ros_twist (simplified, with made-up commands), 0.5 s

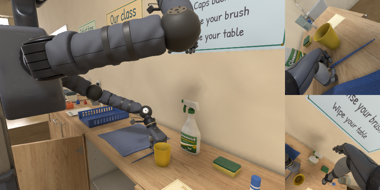R 560 -240 1314, 0 0 -100, 100 0 0, 96, tips 15 -12 123, 21 106 124, 4 106 125, -13 107 122, -28 104 102. L 524 -132 802, 0 0 -100, 1 100 0, 10, tips 17 -29 106, 17 -65 108, 6 -44 74, -10 -40 66, -22 -39 60. Camera -18 -729 1283, 60 78 -21, 79 -61 -2

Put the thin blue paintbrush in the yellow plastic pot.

right_twist: {linear: {x: 0.000, y: 0.000, z: 0.000}, angular: {x: 0.00, y: 0.00, z: 0.00}}
right_gripper: {position: 0.096}
right_thumb: {thumb_x: 0.000, thumb_y: 0.000, thumb_z: 0.000}
right_index: {index_x: 0.000, index_y: 0.000, index_z: 0.000}
right_middle: {middle_x: 0.000, middle_y: 0.000, middle_z: 0.000}
right_ring: {ring_x: 0.000, ring_y: 0.000, ring_z: 0.000}
right_little: {little_x: 0.000, little_y: 0.000, little_z: 0.000}
left_twist: {linear: {x: 0.000, y: 0.000, z: 0.000}, angular: {x: 0.00, y: 0.00, z: 0.00}}
left_gripper: {position: 0.001}
left_thumb: {thumb_x: 0.000, thumb_y: -0.010, thumb_z: 0.000}
left_index: {index_x: 0.002, index_y: 0.019, index_z: -0.001}
left_middle: {middle_x: 0.000, middle_y: 0.000, middle_z: 0.000}
left_ring: {ring_x: 0.000, ring_y: 0.000, ring_z: 0.000}
left_little: {little_x: 0.000, little_y: 0.000, little_z: 0.000}
